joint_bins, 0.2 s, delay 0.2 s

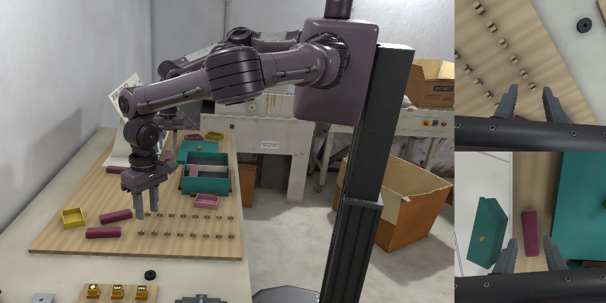R joints 88 7 -118 53 -66 15 26, 597 -90 67, 0 0 -100, -91 -40 0, 38. L joints 93 64 -114 93 -72 0 97, 453 382 86, -5 2 -100, 37 93 0, 38. Torso joints 835. Base. Camera 85 1108 592, 21 -90 -38, -97 -25 6

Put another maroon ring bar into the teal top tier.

125 126 127 124 130 128 127 89 119 115 138 97 129 134 167 87 128 128 128 128
